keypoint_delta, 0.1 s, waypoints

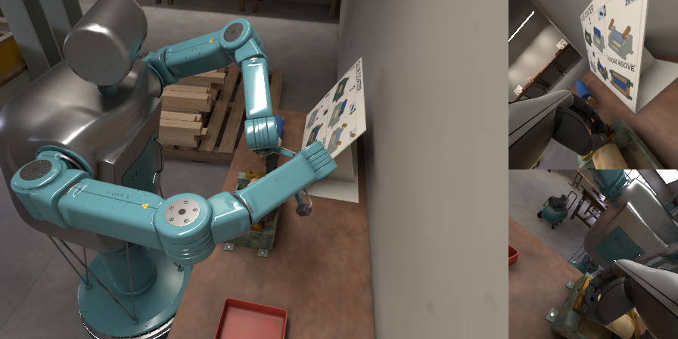R 27 647 524, 1 100 1, -95 0 31, 20, tips 14 29 124, 24 63 125, 6 65 125. L 59 647 697, -1 100 0, -19 0 -98, 21, tips 17 -30 124, 24 -67 125, 6 -65 124. Base. Camera 767, 1 68 73, 100 -2 0

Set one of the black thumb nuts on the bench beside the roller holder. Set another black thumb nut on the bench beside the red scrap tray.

R499488500485501503514501495t503522492i498490497m500488495 L501489500502499515497499485t504481493i498512496m500507498 B499500500
